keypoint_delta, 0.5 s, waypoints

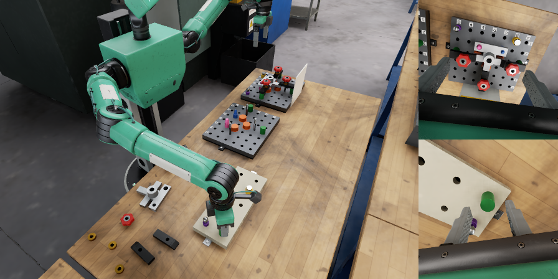R 12 743 427, 1 100 0, 13 0 -99, 51. L 232 538 1306, -1 100 0, 51 0 86, 110. Base. Camera 824, -3 67 74, 100 4 0

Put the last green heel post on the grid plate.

R501523501500501490497501509 L500500500 B500500500
